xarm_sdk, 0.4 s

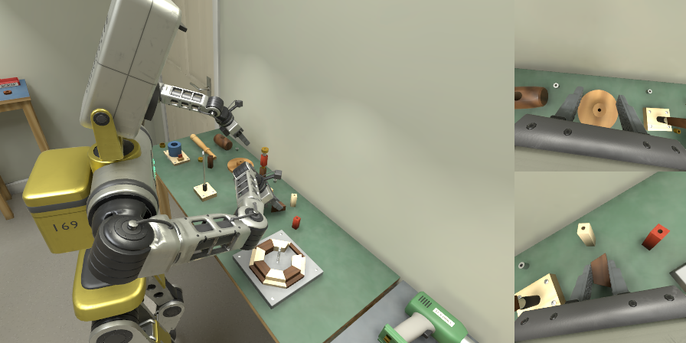R 515 145 32, 64 -3 -77, -5 -100 0, 27. L 471 462 135, 60 10 -79, 17 -99 0, 58. Base. Camera 134 -601 780, 29 75 -59, 95 -32 7
right.set_servo_cartesian([514.5, 145.0, 32.4, -179.7, -39.7, -2.7])
right.set_gripper_position(206)
left.set_servo_cartesian([470.6, 461.8, 134.8, -179.9, -37.5, 9.5])
left.set_gripper_position(447)
base.move(0.0, 0.0, 0.0)

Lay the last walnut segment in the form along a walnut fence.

right.set_servo_cartesian([507.5, 127.5, 59.1, -179.8, -39.9, 8.9])
right.set_gripper_position(113)
left.set_servo_cartesian([470.5, 461.6, 135.0, -179.9, -37.5, 9.5])
base.move(0.1, 0.0, 0.0)
